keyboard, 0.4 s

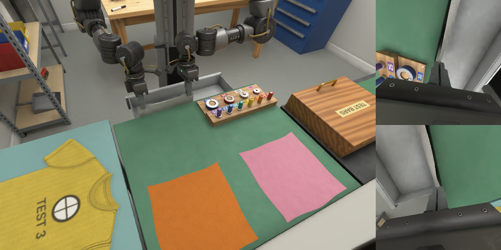R -169 566 579, 8 98 -18, 41 -20 -89, 2. L 17 567 665, 9 98 -19, -41 20 89, 2. Base. Camera 1406, 2 76 65, 100 -2 0

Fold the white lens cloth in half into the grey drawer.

R> a2 f2 w2 L> a2 f2 w2
